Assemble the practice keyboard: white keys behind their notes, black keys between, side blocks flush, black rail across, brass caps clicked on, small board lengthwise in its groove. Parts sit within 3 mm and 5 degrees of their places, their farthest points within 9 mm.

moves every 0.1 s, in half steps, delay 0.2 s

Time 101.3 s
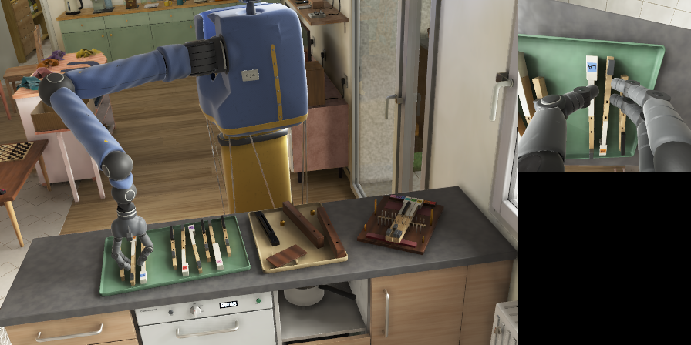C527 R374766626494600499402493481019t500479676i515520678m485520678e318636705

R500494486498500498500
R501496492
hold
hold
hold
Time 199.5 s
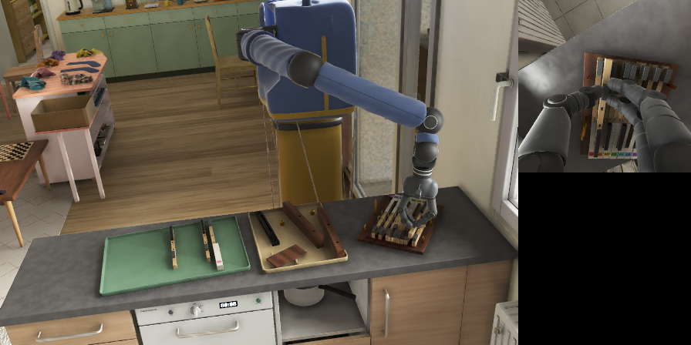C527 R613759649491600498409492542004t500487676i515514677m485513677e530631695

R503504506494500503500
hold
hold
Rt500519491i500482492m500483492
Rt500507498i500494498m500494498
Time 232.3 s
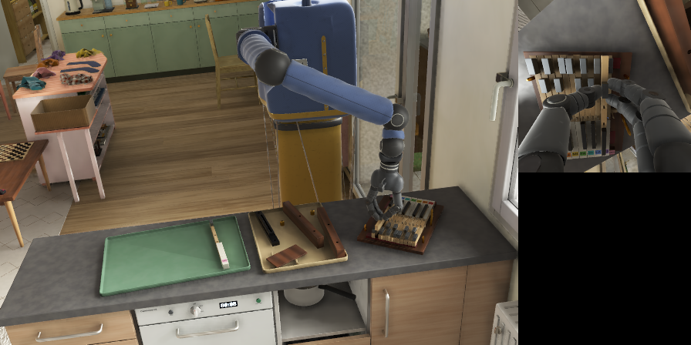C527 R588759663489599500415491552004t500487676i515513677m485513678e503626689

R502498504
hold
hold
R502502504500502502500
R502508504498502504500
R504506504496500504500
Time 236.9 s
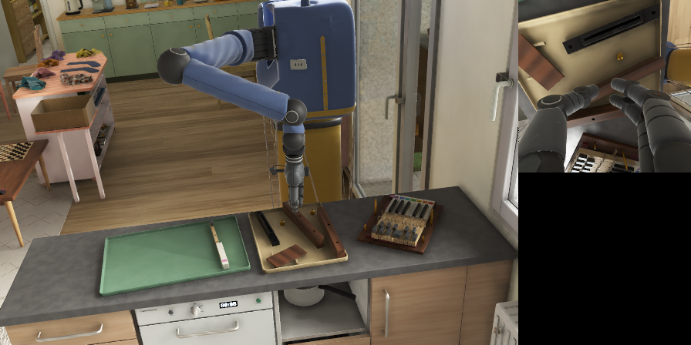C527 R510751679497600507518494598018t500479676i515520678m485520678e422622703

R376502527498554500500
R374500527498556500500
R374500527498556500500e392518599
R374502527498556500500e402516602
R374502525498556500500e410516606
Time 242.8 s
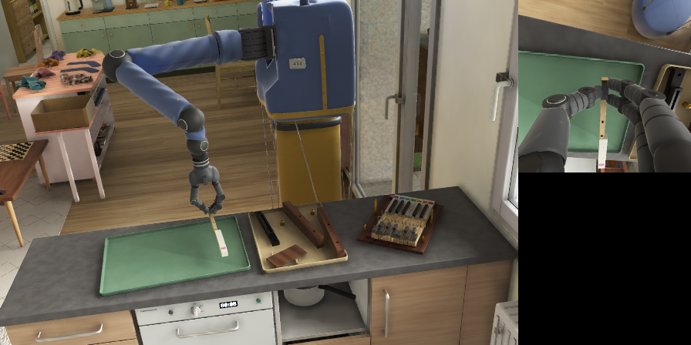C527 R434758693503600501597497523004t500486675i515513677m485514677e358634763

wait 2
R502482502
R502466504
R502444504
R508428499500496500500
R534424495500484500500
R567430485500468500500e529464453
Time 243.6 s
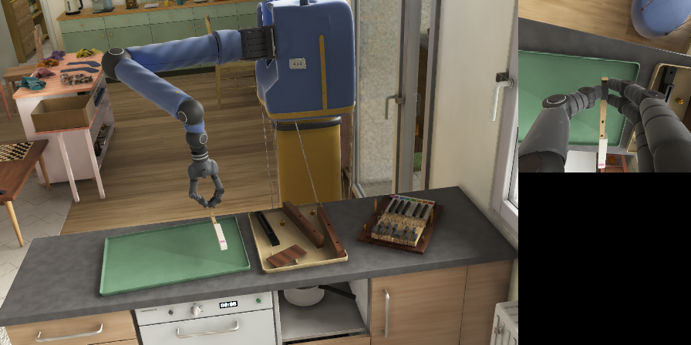C527 R434749694503600500597497523004t500486675i515513677m485514677e357633765

R602458476500454500500e550464419
R622482470500444500500e566478399
R632496469500438498500e576486394
R630498471500438498500e578484400
R630496471498438498500e588486401
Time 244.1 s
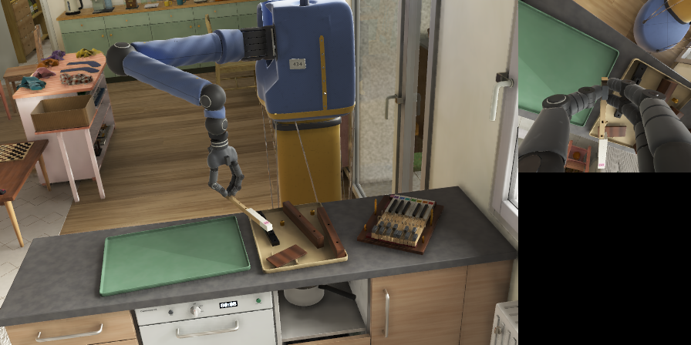C527 R456738688503600502582496558004t500486675i515513677m485514677e367624750

R628496473498440498500e587492409
R630496473500440496500e598488412
R631496468500438496500
R629496469500438498500
R629496469500438498500e611490426
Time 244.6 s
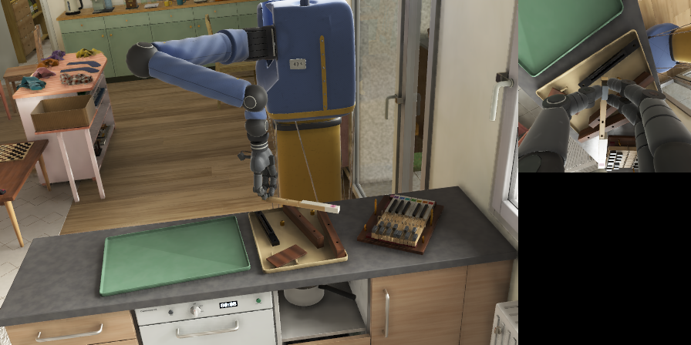C527 R491738679503600504537495593004t500486675i515513677m485514677e393619722

R630498471500440498500e618490432
R628498471500440498500e619492440
R630496471500440498500e625494445
R630496471500440498500e626490453
R630496471500438498500e634494458
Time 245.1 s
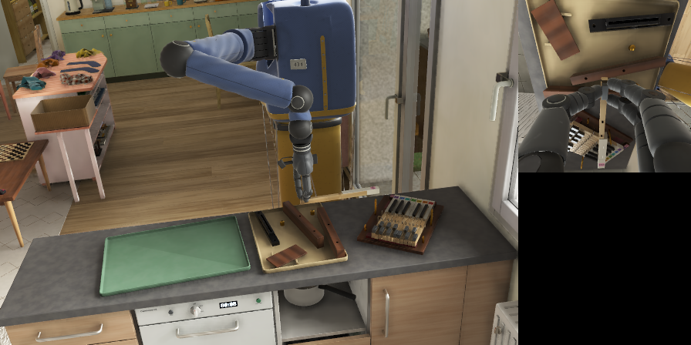C527 R522738671501600507486493599004t500486675i515513677m485514677e426616702

R628498469500438498500e635492466
R629498469500440498500e640492474
R628498471500440498500e643494481
R616510474500444498500e634504488
R600526478498452498500e622512494
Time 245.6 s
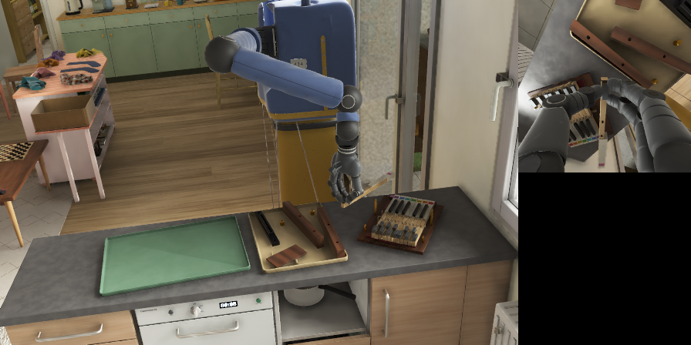C527 R560738662497600509431492572004t500486675i515513677m485514677e464612691

R561546488498472498500e578530494
R524558496498488500500
R504552500
R500536502
R498520502
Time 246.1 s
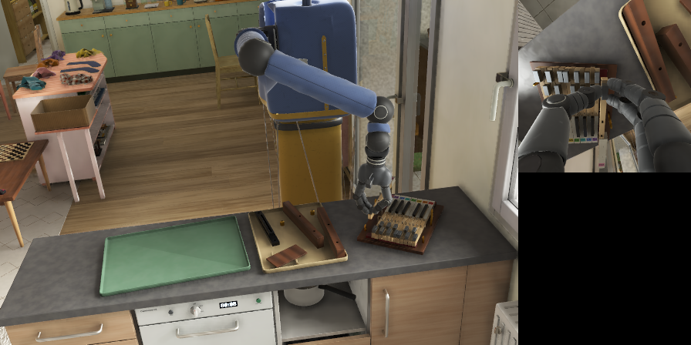C527 R578749657494600508413491548004t500486675i515513677m485514677e490616689

R500510502
hold
hold
hold
hold
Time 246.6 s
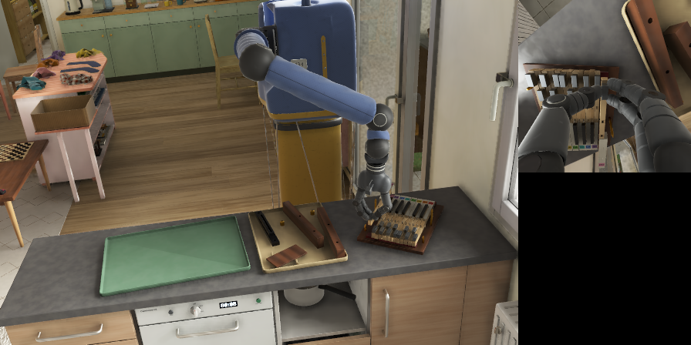C527 R578754657495600507413492548004t500486675i515513677m485514677e491621689

hold
hold
R500498502
hold
hold
R502498502
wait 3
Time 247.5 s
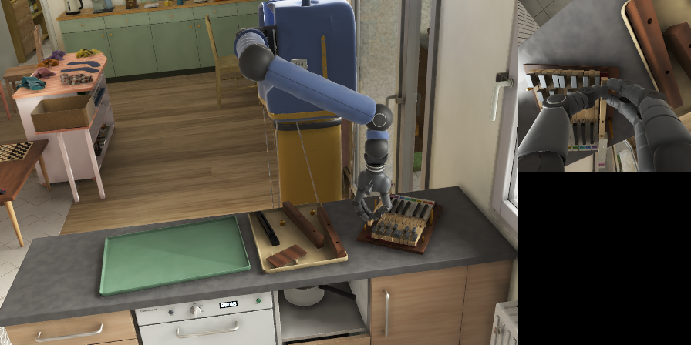C527 R577754657495600507413492548004t500486675i515513677m485514677e490621689

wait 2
R503502506496500502500
R505506510492500503500
R505508510490500505500
R503506508490500505500
R503512506
R502518504
R504520504496500502500
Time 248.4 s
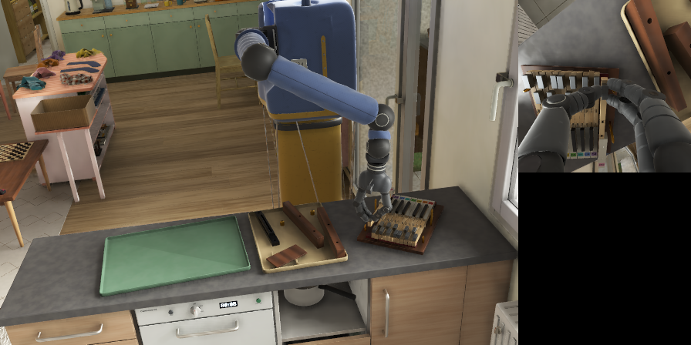C527 R578756658492600501413492548004t500486675i515513677m485514677e492620689

R504516504494500503500
R504510504496500502500
R502502504
Rt500525487i500477489m500479490
hold
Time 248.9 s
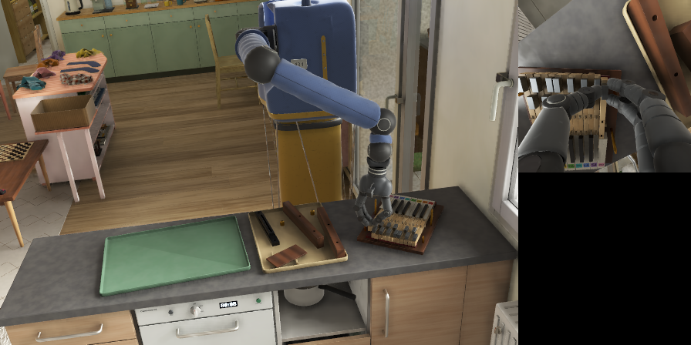C527 R578761658490599498413493549004t500486675i515513677m485514677e495623689

Rt500519491i500483492m500484493
Rt500507497i500494498m500494498
Rt500499500i500501500m500501500
Rt500498500i500502500m500502500
Rt500498500i500502500m500502500
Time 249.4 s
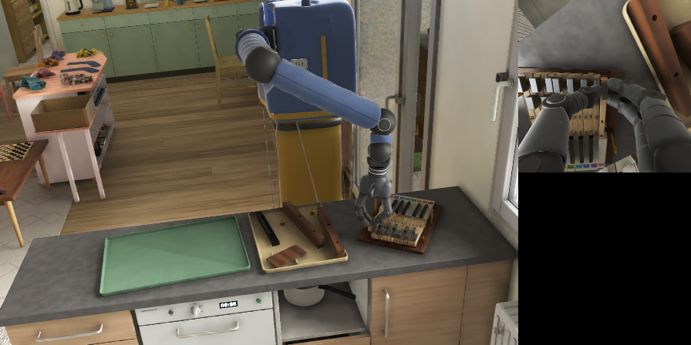C527 R578761658490599498413492549006t500485676i515514677m485514677e495623689

hold
Rm500501500
Rt500499500i500502500
Rt500498500m500501500
hold
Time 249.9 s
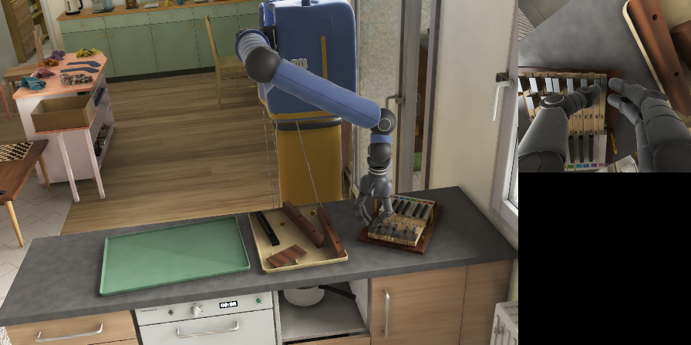C527 R578761658490599498413492549011t500483676i515516678m485516677e495623689

Ri500501500m500501500
R502496502m500501501
R502484502t500499501
R502468502
R500448502500504500500
R494434505500512500500t500496500i500505500m500504500
R483442508500534500500t500491500i500510501m500510500
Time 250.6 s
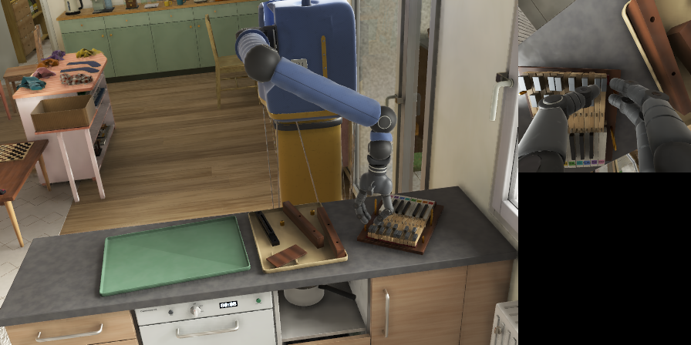C527 R578758658490599498413493549015t500480677i515518678m485518678e494621689

R471466511502558500500
R465488512504574498500i500506500e455512497
R461500512502580498500e460498500
R459504514502580498500e452510499
R461504516502580498500e437532496
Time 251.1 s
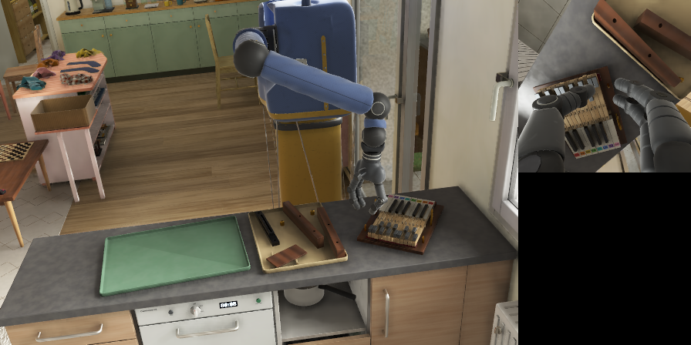C527 R573747660491600502438493578033t500472677i515527678m485527678e485617689

R459504514502582498500e427542497
R459504514502580498500e436520503
R459504514500582498500e440504506
R463502516500580498500e437508508
R461502516500580498500
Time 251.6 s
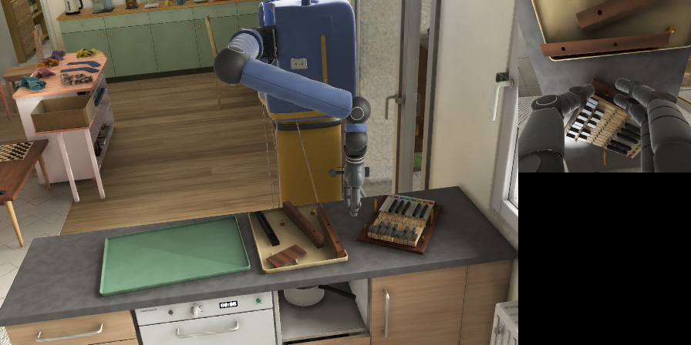C527 R561749663497600507508493599034t500471677i515528678m485528678e468621689

R459504516500582498500
R459502514498580498500
R461504516498580498500e437534512
R463504516500576500500e443524514
R467508513500570500500
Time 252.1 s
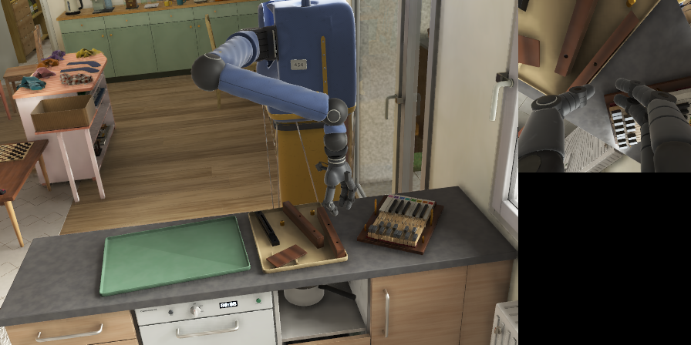C527 R550750667504600505574494567034t500471677i515528678m485528678e449627692

R475526513500554500500
R483536508498538500500
R493542507500520500500
R500532502500508500500
R502520502
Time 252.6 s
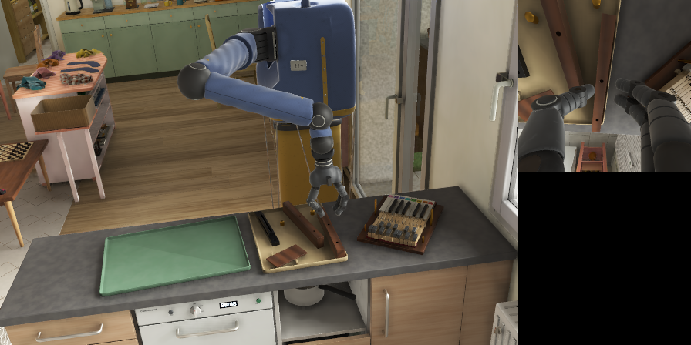C527 R542756670506600501598494518034t500471677i515528678m485528678e438635695

R502510502
R500502502
hold
hold
hold
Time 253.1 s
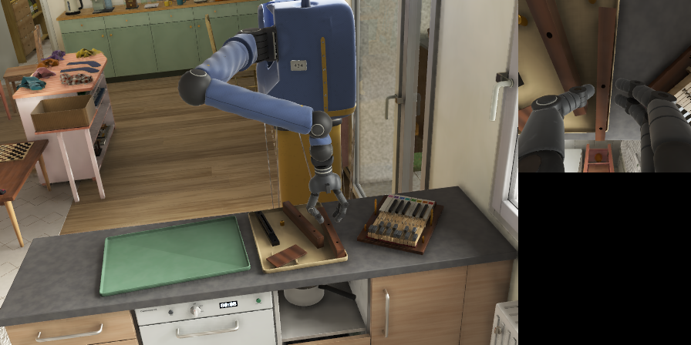C527 R542761670506600501599494514034t500471677i515528678m485528678e438639695

R502506502
R502516502
R502524504
R502524504
R502520502
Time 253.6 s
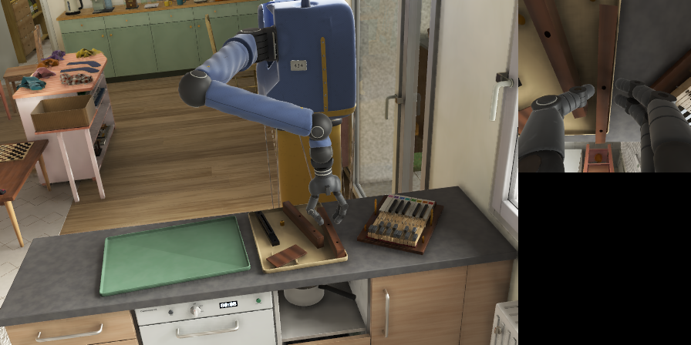C527 R542764669506600501599494514034t500471677i515528678m485528678e438640695

R502514502
hold
hold
Rt500505500i500496500m500495500
Rt500506500i500495500m500494500
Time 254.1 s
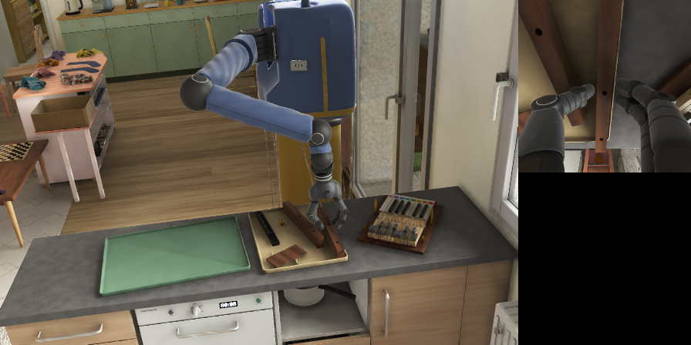C527 R542768670506600501599494514034t500471677i515528678m485528678e439644694

Rt500506500
Rt500506500i500495500m500494500
Rt500500499i500495500m500494500
Rt500502499i500499500m500498499
Rt500513495i500492497m500491496
Rt500525490i500485494m500484493
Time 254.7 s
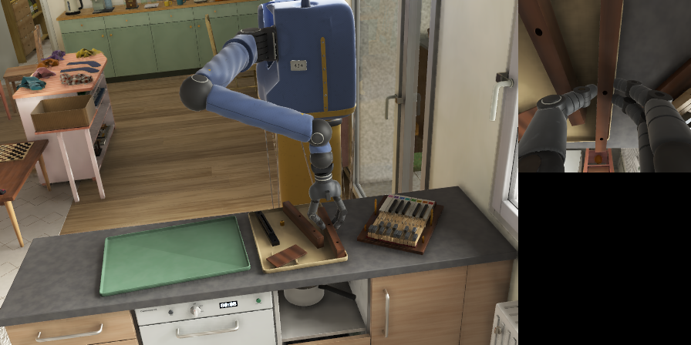C527 R542768670506600501599494514023t500476677i515522678m485521679e438644694

R502496502t500531485i500479491m500478491
R502488502
R502478502t500529486i500478491m500477491
R502466502
R502456502
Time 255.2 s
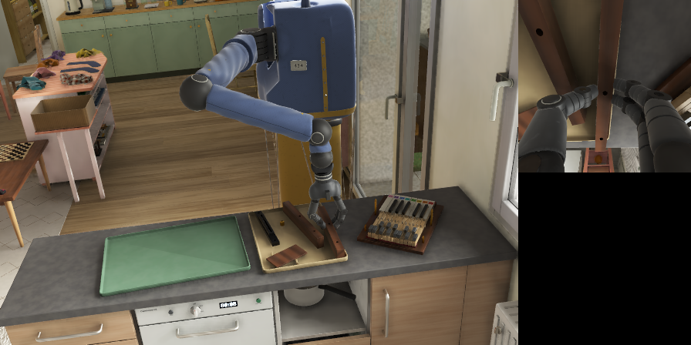C527 R542767670506600501599494514019t500479676i515521678m485521678e438644694

R500450502e494470503
R500448502e494466503
R502456502
R504466502
R502482504
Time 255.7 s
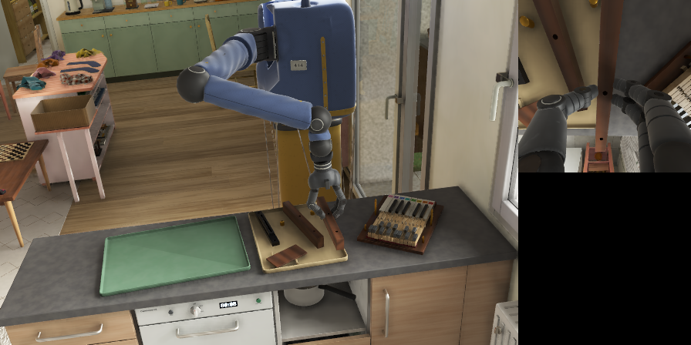C527 R541756670506600500599494514019t500479676i515521678m485521678e437637695

hold
hold
hold
R502484502
R504470502e504462502
R516454502500502500500e516436500
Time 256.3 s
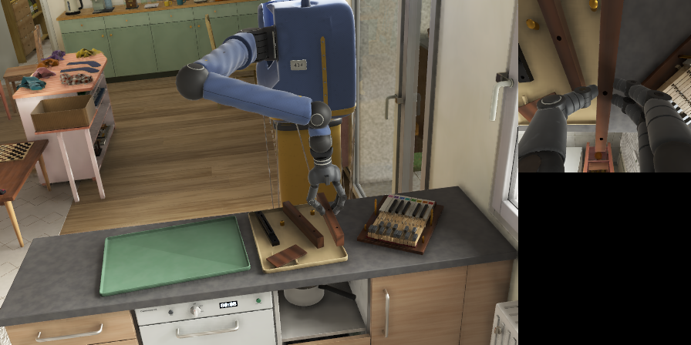C527 R541753670506600501599494514019t500479676i515521678m485521678e437634695

R532448503500506500500e530448497
R564464501500512502500e555484484
R597484502500518500500e582506476
R617498500498522500500e604512473
R625500501498524500500e612514477
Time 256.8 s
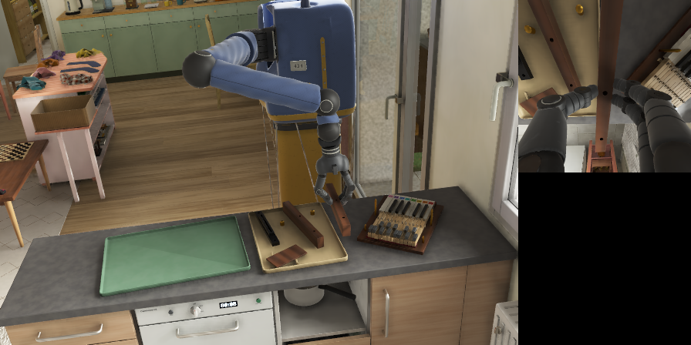C527 R551743670506600500600494508019t500479676i515521678m485521678e444624694

R629494503498526500500e625488483
R627494503498526500500e626482489
R627494503498524498500e620498494
R627498501498524498500e618514498
R625498499498524498500e615520502
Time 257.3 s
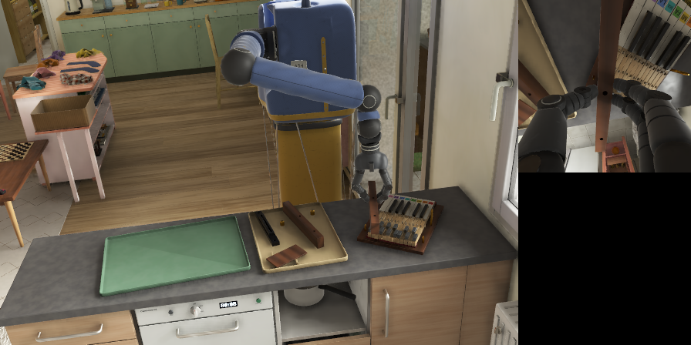C527 R584744669505600498599495485019t500479676i515521678m485521678e475623689

R625496501498524500500e619522508
R619496502498524500500e618516514
R609498503498522500500e613488523
R589498503498518498500e595488523
R570494501498514498500e572500519
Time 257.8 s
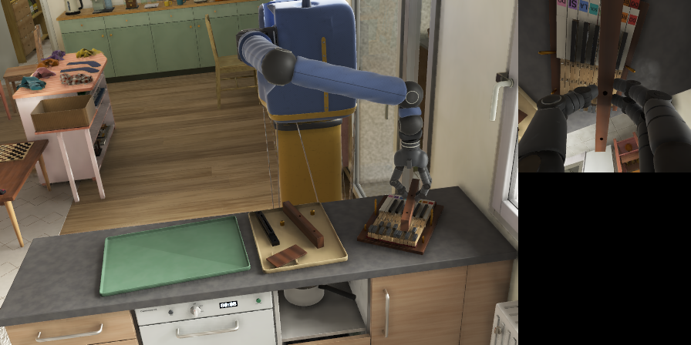C527 R617744669504600497593495463019t500479676i515521678m485521678e508626690

R548498501498510498500
R532500501498506498500
R516504500
R508502501498502500500
R502500502
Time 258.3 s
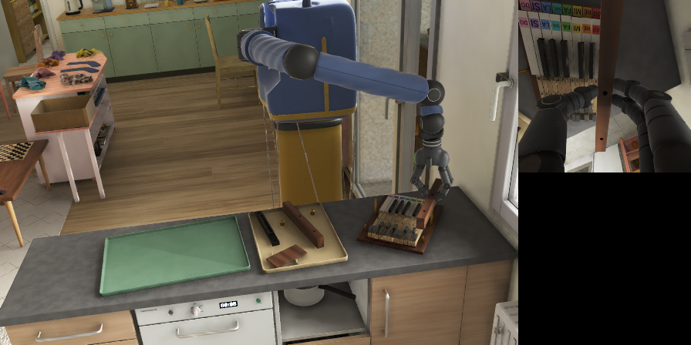C527 R632744669504600496589494454019t500479676i515521678m485521678e526625695

hold
hold
hold
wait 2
R498496502
hold
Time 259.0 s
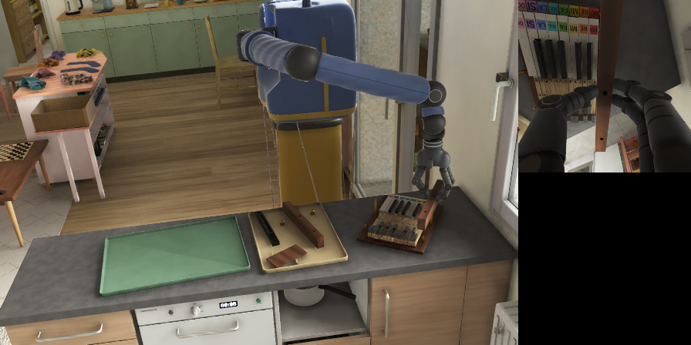C527 R633745669504600495588494454019t500479676i515521678m485521678e528626695

hold
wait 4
R500504504
R500510504502500500500
R500514504
R500514504
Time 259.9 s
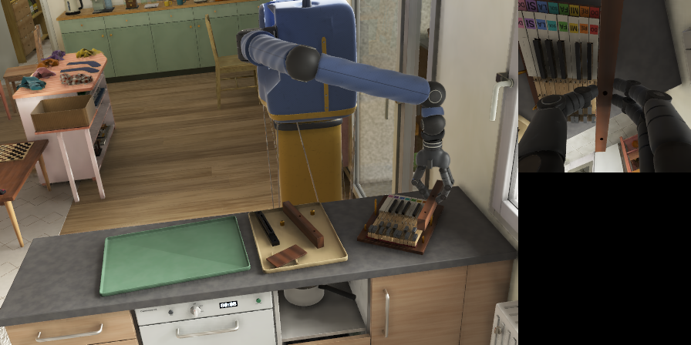C527 R633746669504600496588494454019t500479676i515521678m485521678e527626695

R500514504
R500510502
R498506502t500528487i500477490m500477490
hold
hold
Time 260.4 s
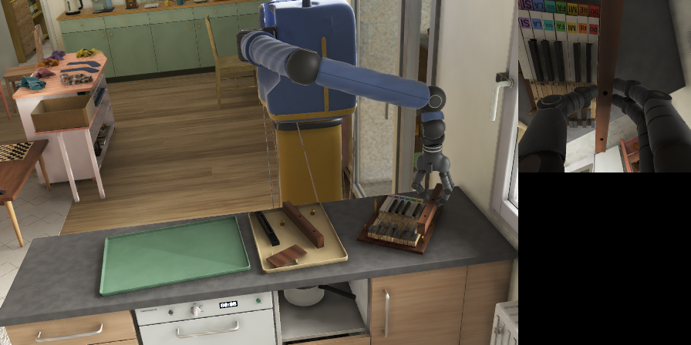C527 R633749669504600496588495453019t500479676i515521678m485521678e528629695

R500514504
R498528504
R498540502
R498548502e508528501
R498546504
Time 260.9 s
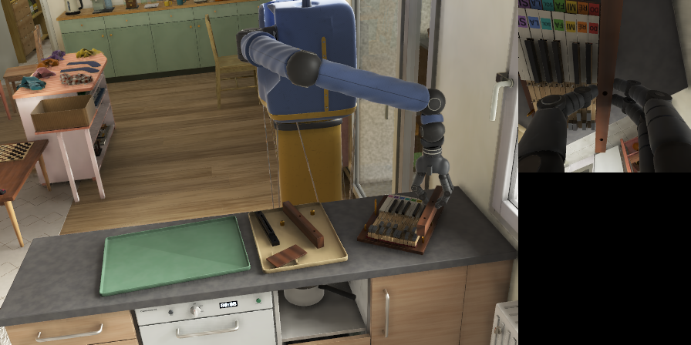C527 R633752669504600496588494453019t500479676i515521677m485521677e528631695

R498538504
R498528502
R498522502t500521491i500483494m500482494
Rt500507497i500494498m500494498
R500508504t500499500i500501500m500501500
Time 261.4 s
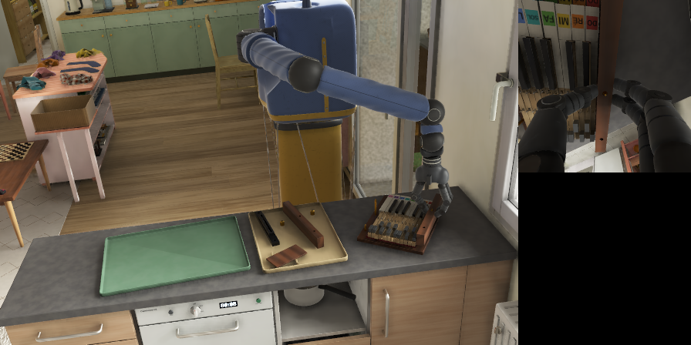C527 R633760669504600496588494453019t500479676i515521677m485521677e529636695

Rt500498500i500502500m500502500
Rt500497500i500503500m500503500
hold
Rt500498500
Ri500499500
